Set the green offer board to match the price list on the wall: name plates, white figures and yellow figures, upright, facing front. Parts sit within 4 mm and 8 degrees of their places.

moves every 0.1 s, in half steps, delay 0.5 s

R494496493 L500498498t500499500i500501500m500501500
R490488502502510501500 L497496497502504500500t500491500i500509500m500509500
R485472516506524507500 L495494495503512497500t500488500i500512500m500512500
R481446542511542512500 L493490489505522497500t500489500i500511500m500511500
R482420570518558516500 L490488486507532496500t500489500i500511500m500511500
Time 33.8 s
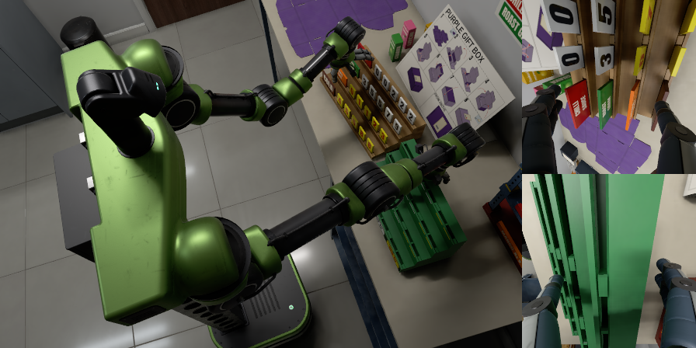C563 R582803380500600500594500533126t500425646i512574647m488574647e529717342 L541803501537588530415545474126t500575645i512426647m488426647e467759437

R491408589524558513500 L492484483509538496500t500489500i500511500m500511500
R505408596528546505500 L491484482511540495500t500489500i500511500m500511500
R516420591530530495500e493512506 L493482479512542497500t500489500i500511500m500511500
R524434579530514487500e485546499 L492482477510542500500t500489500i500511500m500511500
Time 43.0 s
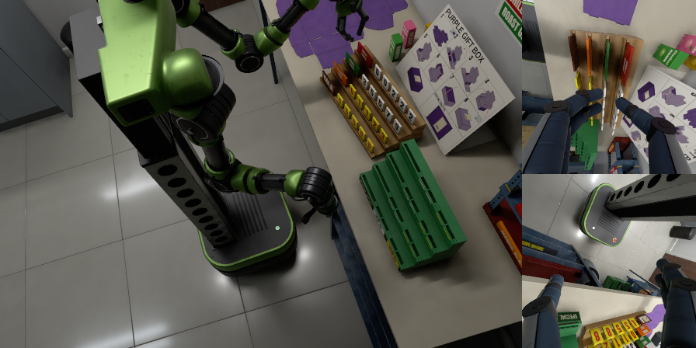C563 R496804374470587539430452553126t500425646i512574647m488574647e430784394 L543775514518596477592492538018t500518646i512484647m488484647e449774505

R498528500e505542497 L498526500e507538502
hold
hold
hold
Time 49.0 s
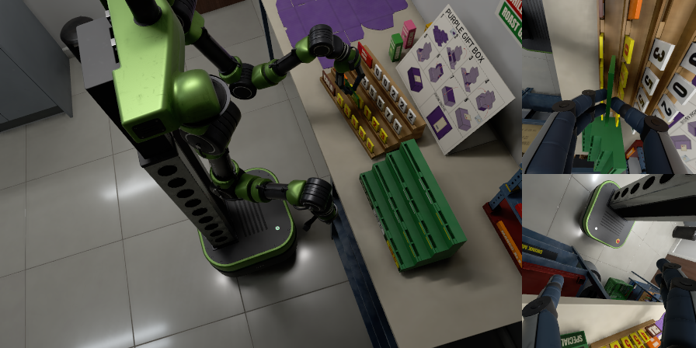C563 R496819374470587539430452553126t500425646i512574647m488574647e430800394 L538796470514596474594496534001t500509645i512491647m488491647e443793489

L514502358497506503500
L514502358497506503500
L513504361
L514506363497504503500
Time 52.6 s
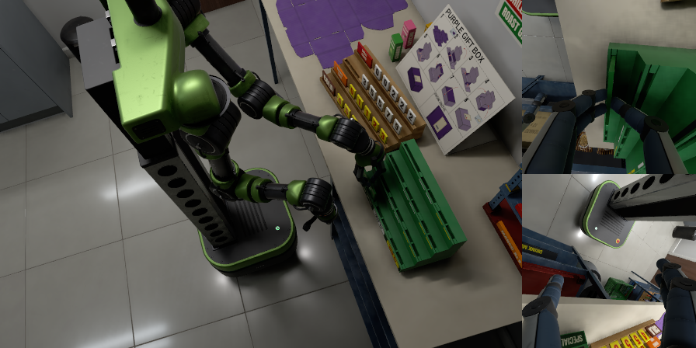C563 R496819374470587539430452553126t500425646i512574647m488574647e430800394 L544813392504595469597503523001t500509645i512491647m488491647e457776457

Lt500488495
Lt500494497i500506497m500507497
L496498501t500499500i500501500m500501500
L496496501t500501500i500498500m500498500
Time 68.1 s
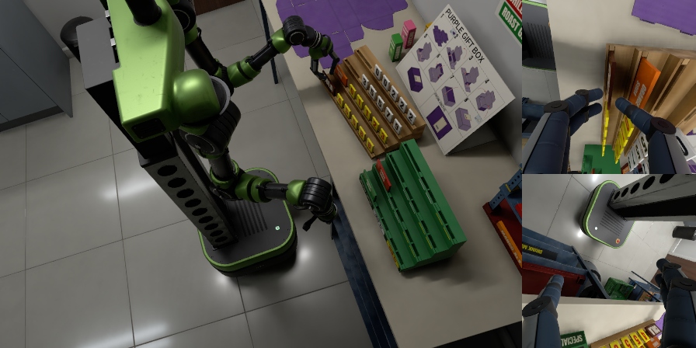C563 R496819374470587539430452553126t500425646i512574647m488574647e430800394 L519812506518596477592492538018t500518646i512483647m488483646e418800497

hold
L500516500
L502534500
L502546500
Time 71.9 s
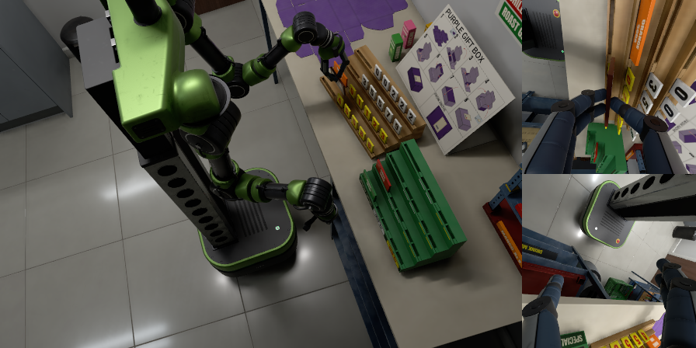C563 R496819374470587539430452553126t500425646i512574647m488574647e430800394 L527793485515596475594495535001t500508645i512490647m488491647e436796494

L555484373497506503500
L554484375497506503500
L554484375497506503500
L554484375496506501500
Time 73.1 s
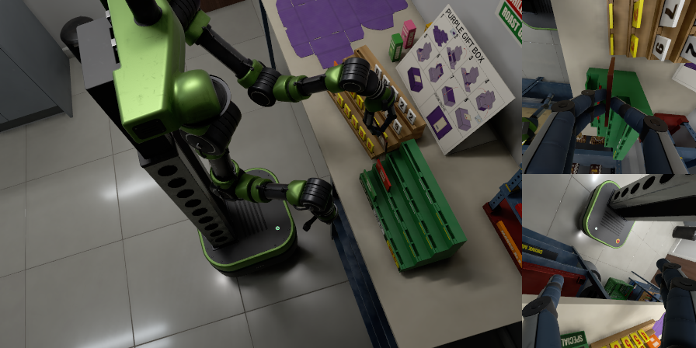C563 R496819374470587539430452553126t500425646i512574647m488574647e430800394 L555784420506595470597501525001t500508645i512490647m488491647e466773466

hold
L500500498
hold
hold
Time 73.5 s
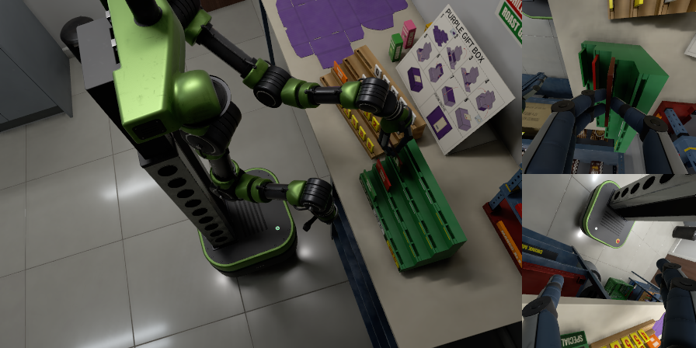C563 R496819374470587539430452553126t500425646i512574647m488574647e430800394 L563784401505595469597503523001t500508645i512490647m488491647e473760456

L499510502498500500500
L499520506
L496524509
L495518512
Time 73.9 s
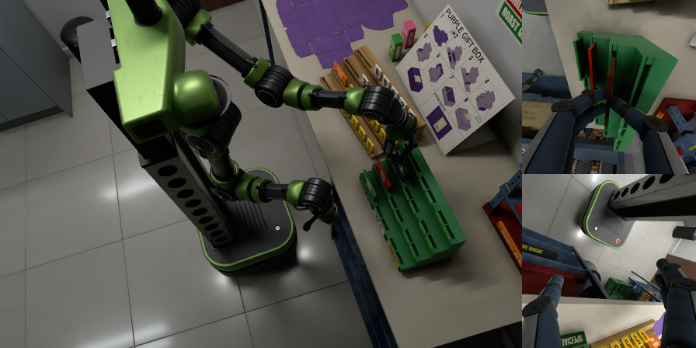C563 R496819374470587539430452553126t500425646i512574647m488574647e429800394 L565785397505595469597502523001t500508645i512491647m488491647e474757454

L494512508
L497510503502500500500
L498514499506500499500
L499518494508500500500
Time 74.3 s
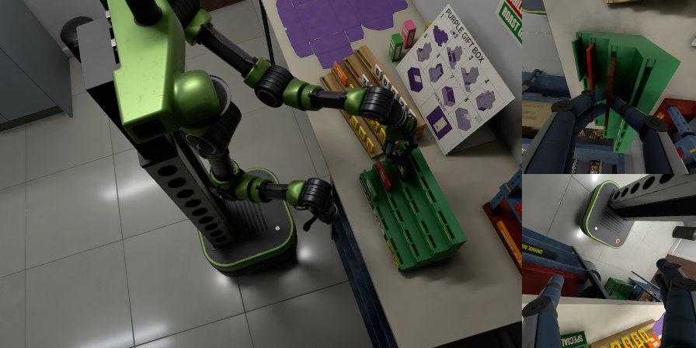C563 R496819374470587539430452553126t500425646i512574647m488574647e429800394 L565787398505595468597503523001t500508645i512491647m488491647e474758454

L497514497
L498506499504500499500
hold
hold
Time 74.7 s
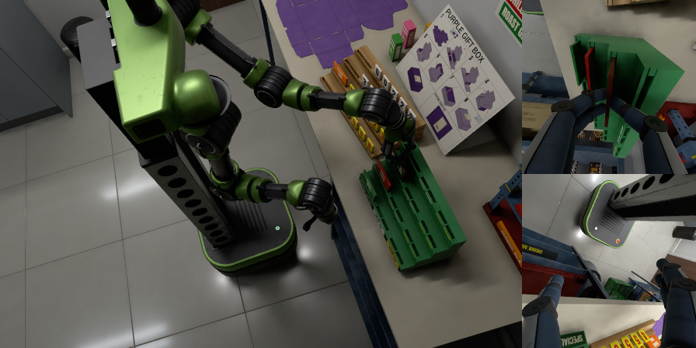C563 R496819374470587539430452553126t500425646i512574647m488574647e430800394 L565790399505595469597503523001t500508645i512491647m488491647e473760455

hold
Lt500494498i500506498m500506498
L496498501t500500501i500501500m500501500
L496496501t500501500i500498500m500498500
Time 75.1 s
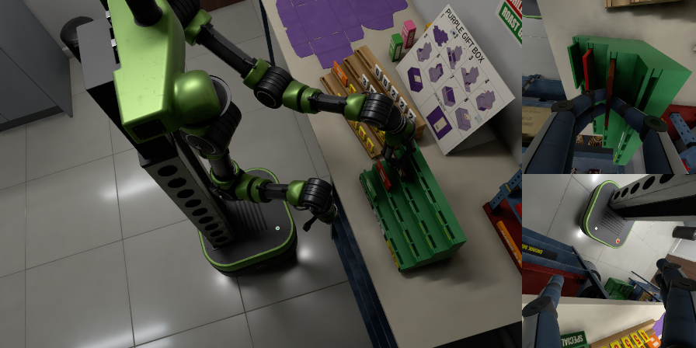C563 R496819374470587539430452553126t500425646i512574647m488574647e430800394 L565792398505596472597502523001t500508645i512491646m488491647e473759454

L496490501t500502500i500497500m500497500
L496472501t500503499i500496499m500496499
L495454505t500499499i500501499m500501499
L489454523t500506500i500495500m500495500
L481468550t500506500i500496500
L470490586500498500500m500496500
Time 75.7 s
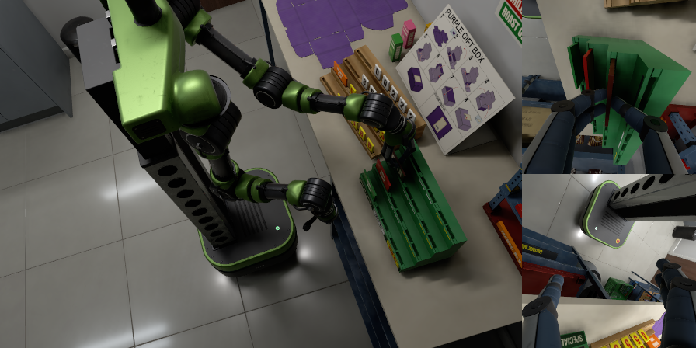C563 R496819374470587539430452553126t500425646i512574647m488574647e430800394 L565792398505596472597502523004t500510646i512489647m488490647e473759454

L460506613501496498500t500503500i500498500
L454518631
L451522636501494498500
L452526638501494498500
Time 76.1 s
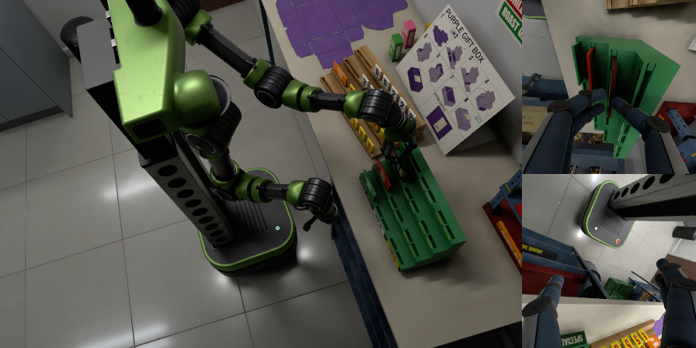C563 R496819374470587539430452553126t500425646i512574647m488574647e430800394 L564786399505596472597501523008t500512645i512487646m488487646e473758454

L452526638501494498500
L452528638501494498500
L452526638501494498500
L452526638503492495500
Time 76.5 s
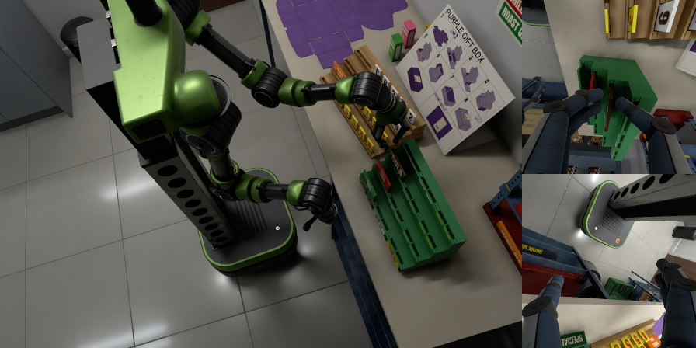C563 R496819374470587539430452553126t500425646i512574647m488574647e430800394 L559786415507596473597500525018t500518646i512483646m488483646e469769462

L452526638503492495500
L452526640503492495500
L454524639501494498500
L454522639501494498500
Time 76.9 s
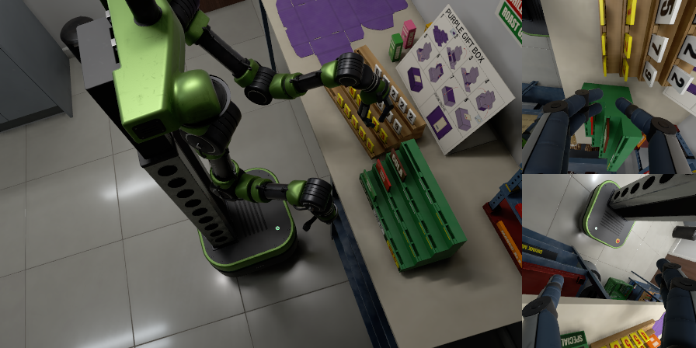C563 R496819374470587539430452553126t500425646i512574647m488574647e430800394 L552791438510596473596498528018t500518646i512483646m488483646e460781475

L456522639501494498500
L456524639503494497500
L455524637503494497500
L458524630
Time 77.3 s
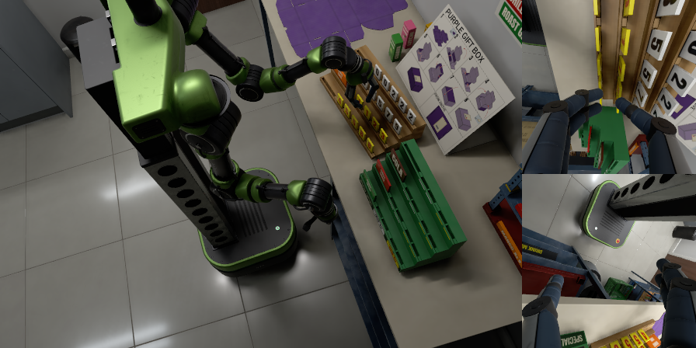C563 R496819374470587539430452553126t500425646i512574647m488574647e430800394 L545795461513596475594495532018t500518646i512483646m488483646e450789485

L461526619
L470526594
L477524567
L487516538
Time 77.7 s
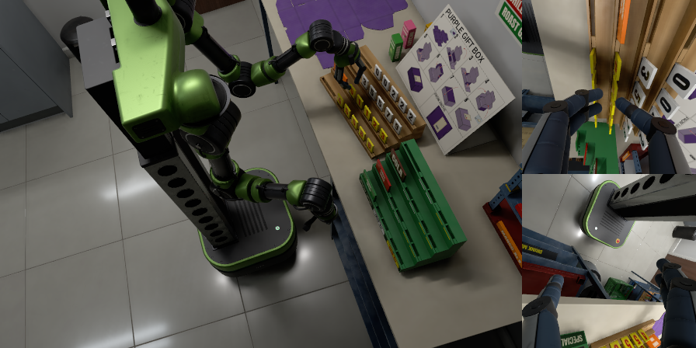C563 R496819374470587539430452553126t500425646i512574647m488574647e430800394 L539799482516596476593494535018t500518646i512483646m488483646e440794494

hold
L497502505
hold
hold
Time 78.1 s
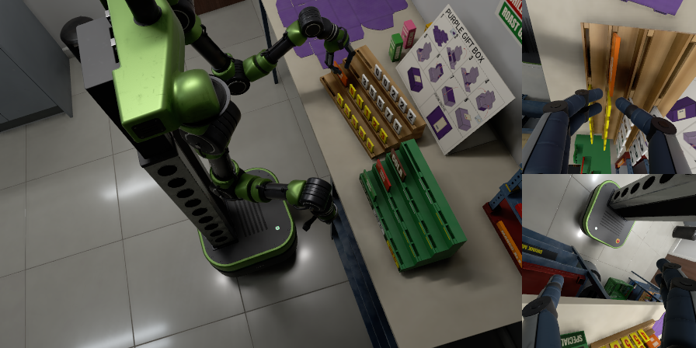C563 R496819374470587539430452553126t500425646i512574647m488574647e430800394 L532804505517596477593493537018t500518646i512483646m488483646e433796499

hold
hold
L498498499
hold
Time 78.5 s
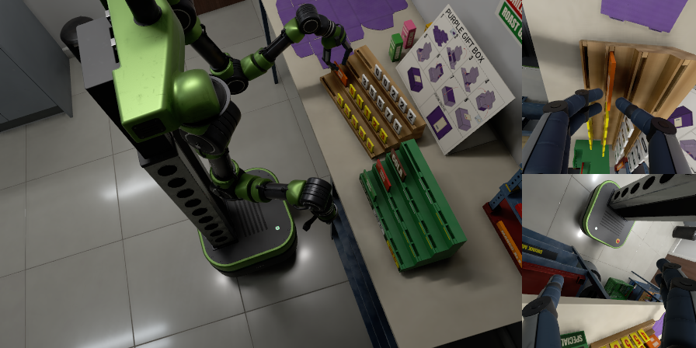C563 R496819374470587539430452553126t500425646i512574647m488574647e430800394 L531806510517596477593493537018t500518646i512483646m488483646e432797500

hold
L500516498500498498500
L501532498
L502544500
L500540500500500500500
L498528500
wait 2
L498500500t500496500i500504500m500504500
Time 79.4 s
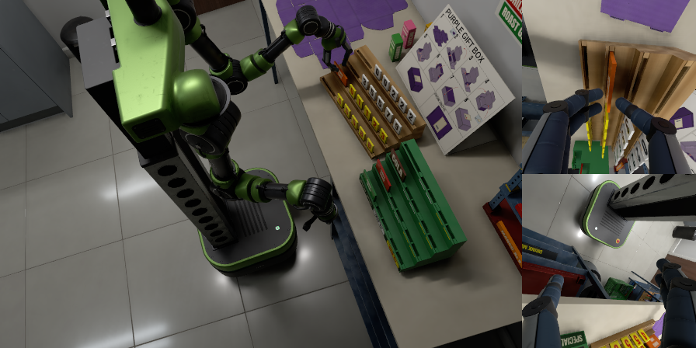C563 R496819374470587539430452553126t500425646i512574647m488574647e430800394 L531807510517596477592492538018t500518646i512483646m488483646e430797500

Lt500495500m500505500
L498500500t500495500i500504500
Lt500495500i500505500m500505500
Lt500495500m500505500
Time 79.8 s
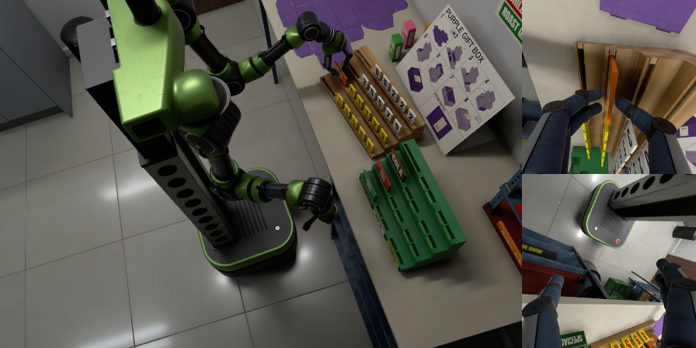C563 R496819374470587539430452553126t500425646i512574647m488574647e430800394 L531814510517596477592492538018t500518646i512483646m488483646e428798500

Lt500495500i500505500m500505500
Lt500499500i500505500m500502500
Lt500497498i500502499m500503499
Lt500491496i500505497m500506497
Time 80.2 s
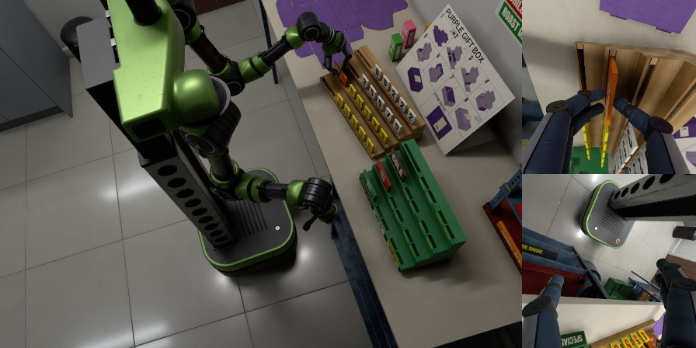C563 R496819374470587539430452553126t500425646i512574647m488574647e430800394 L531814510517596477592492538011t500514646i512486646m488487647e428798500

Lt500486493i500508495m500510495
Lt500486493i500510495m500511495
Li500510496
hold
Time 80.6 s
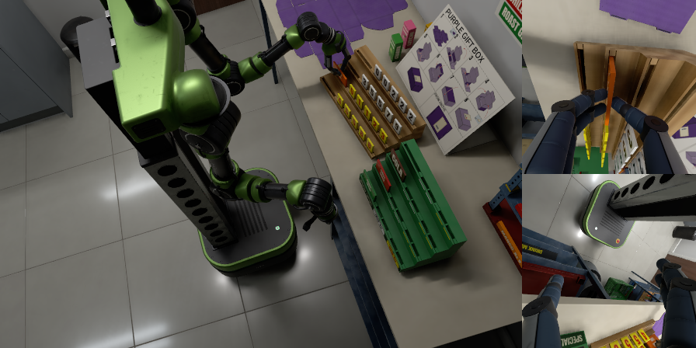C563 R496819374470587539430452553126t500425646i512574647m488574647e430800394 L531814510518596477592492538004t500511646i512490647m488490647e428798500

hold
L498494500
L498478500
L498454499
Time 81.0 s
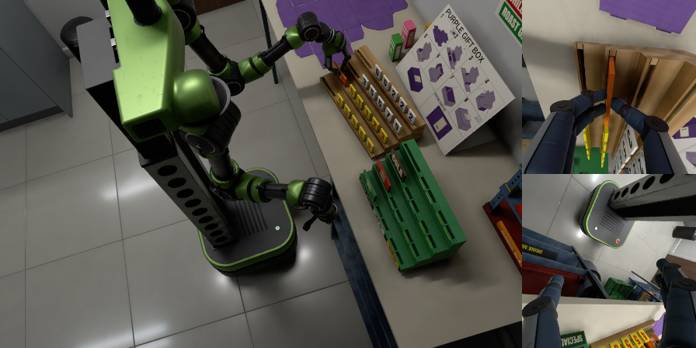C563 R496819374470587539430452553126t500425646i512574647m488574647e430800394 L531814510517596477592492538001t500509645i512491646m488491646e428798500

L500424490
L503404479
L513398452500502502500
L523404424499504502500
L532420397
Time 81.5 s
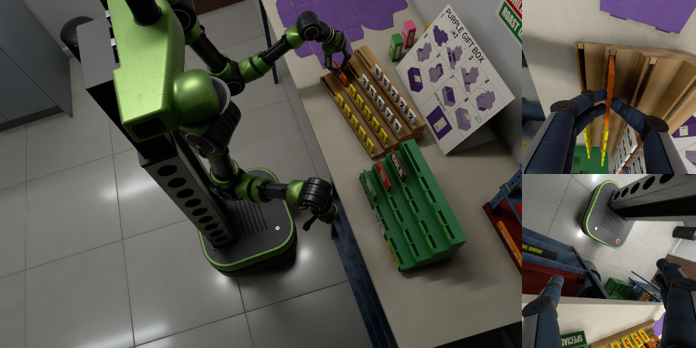C563 R496819374470587539430452553126t500425646i512574647m488574647e430800394 L531813510517596477592492538001t500509645i512491646m488491646e429798500

L539434381497504503500
L543448374497506503500
L544458370497506503500
L544464370497506503500
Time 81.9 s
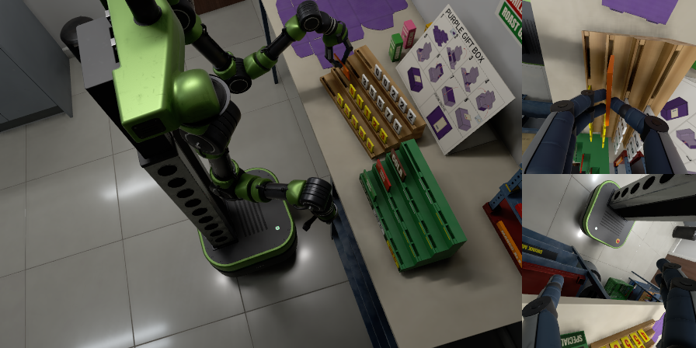C563 R496819374470587539430452553126t500425646i512574647m488574647e430800394 L532798505517596477592492538001t500508645i512490646m488491646e435796500

L544466370497506503500
L544468370495506503500
L544468370495508503500
L546468371
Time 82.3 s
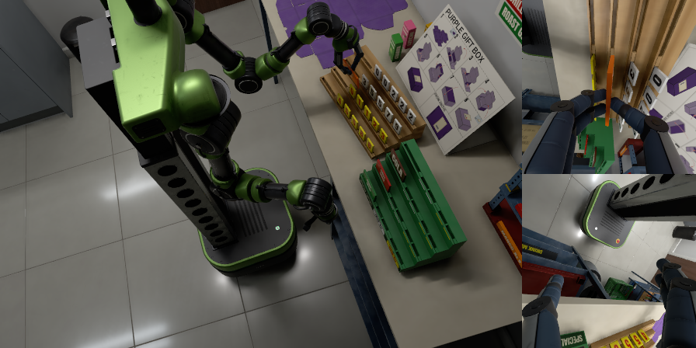C563 R496819374470587539430452553126t500425646i512574647m488574647e430800394 L539787486515596475594495535001t500508645i512490646m488491646e447791495

L548468371496506501500t500488495m500511495
L549470373496506501500
L551472372497508503500
L553472374497506503500
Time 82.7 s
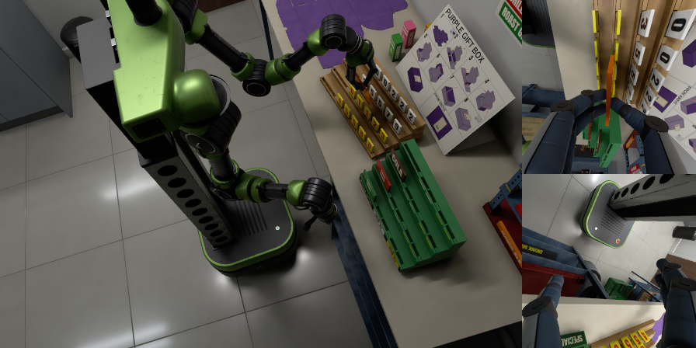C563 R496819374470587539430452553126t500425646i512574647m488574647e430800394 L546782464512596473595497532001t500508645i512490646m488491646e457785486

L555474373497506503500
L560478374496504501500
L562482377496504501500
L560486386
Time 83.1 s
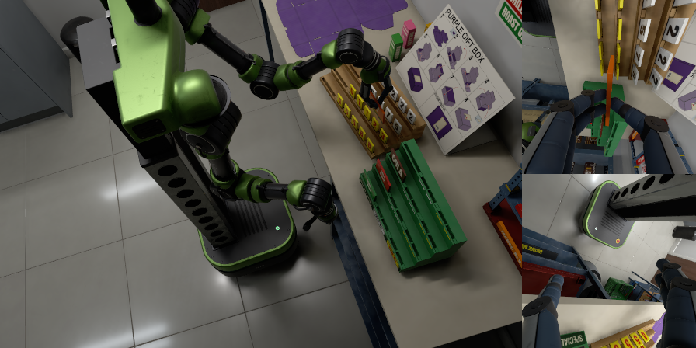C563 R496819374470587539430452553126t500425646i512574647m488574647e430800394 L554777441509595471596500528001t500509645i512490646m488491646e466777476

L558492399498502499500
L544500421
L532508445
L518508471
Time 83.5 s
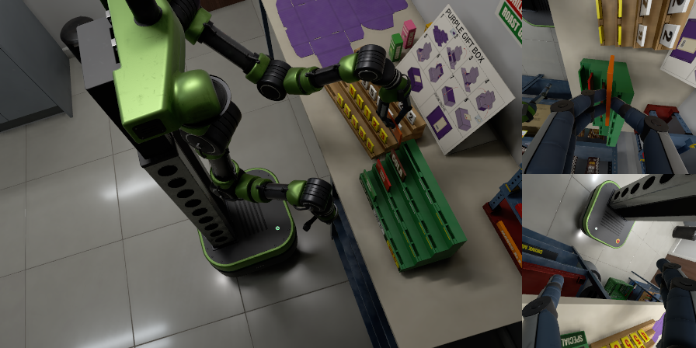C563 R496819374470587539430452553126t500425646i512574647m488574647e430800394 L564773420506595469597502525001t500509645i512490646m488491646e474764465

hold
hold
L496498501
hold
